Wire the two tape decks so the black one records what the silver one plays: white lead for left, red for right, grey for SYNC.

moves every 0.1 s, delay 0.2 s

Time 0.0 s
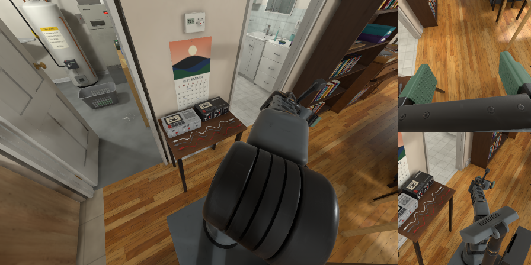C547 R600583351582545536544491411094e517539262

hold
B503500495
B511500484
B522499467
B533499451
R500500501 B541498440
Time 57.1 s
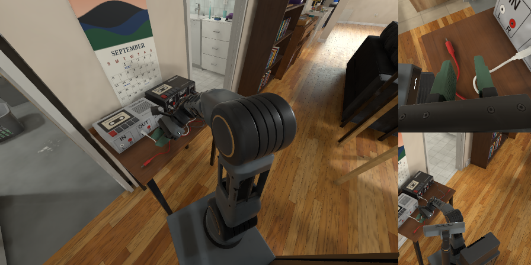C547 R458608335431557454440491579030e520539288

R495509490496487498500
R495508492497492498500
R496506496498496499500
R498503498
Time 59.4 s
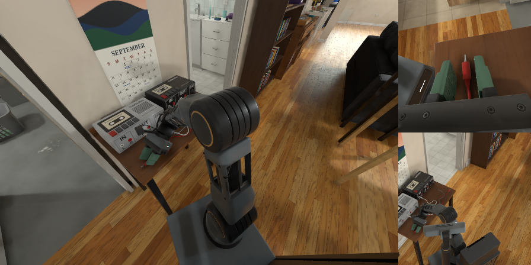C547 R448619320449554433420500561030e512541296

hold
hold
hold
hold
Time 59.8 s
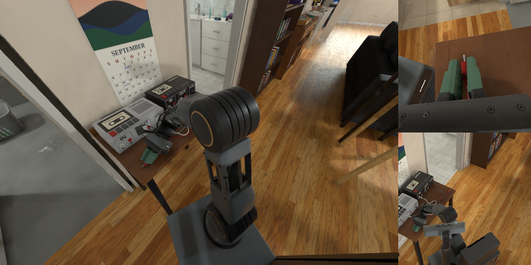C547 R449619320449554433420500561010e512541296

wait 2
R500488500504503503500
R500477500508507506500
R501477502508511506500
R501486506505515504500
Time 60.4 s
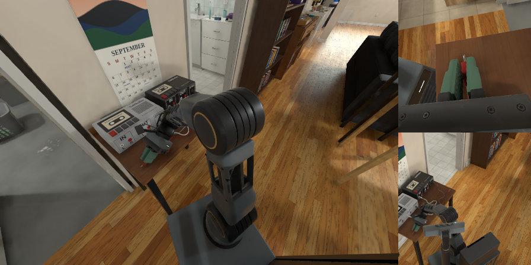C547 R449616320446555437422496563010e513541294

R501491508503518504500
R502492509503519504500
R503493510503518504500
R503493510503518504500
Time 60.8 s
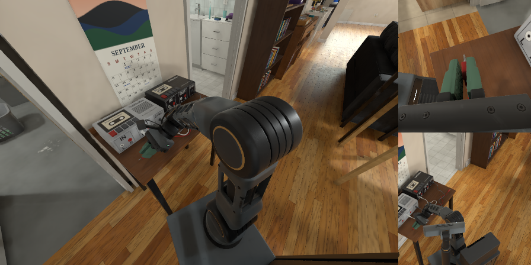C547 R449610322430555455439486578010e520538283

R503494511502518504500
R503494512501518503500
R504495513501518503500
R504496513501519503500
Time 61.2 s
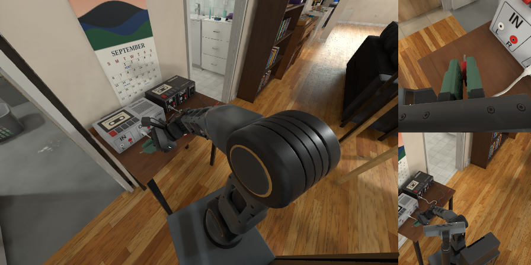C547 R450607327418552478463480591010e526537274

R504496514500519503500
R504496515499519503500
R504497516499518503500
R504498516498518502500
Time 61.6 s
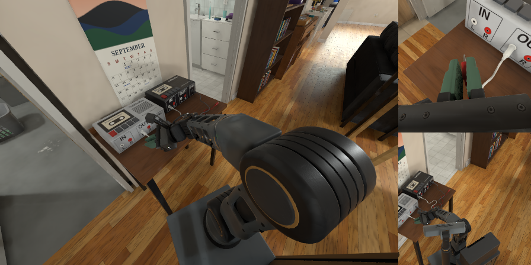C547 R452605333412548502490479597010e529538267

R504499516498518502500
R504499517497519502500
R503500518496518502500
R503500518495518502500
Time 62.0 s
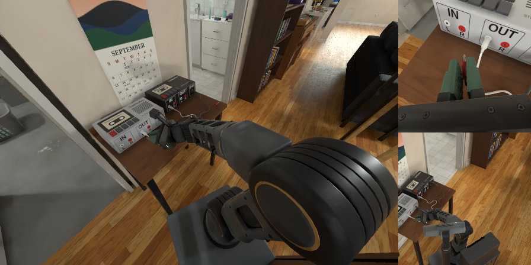C547 R454604340414546524517482597010e531539263

R502502518495518502500
R501502518494518501500
R500504519493517501500
R498506518492516500500
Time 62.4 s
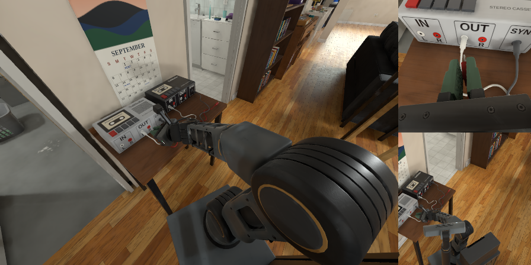C547 R454605347422546543543489590010e532539263

R494513515492512498500
R490517512494506498500
R490513509496503498500
R493505506
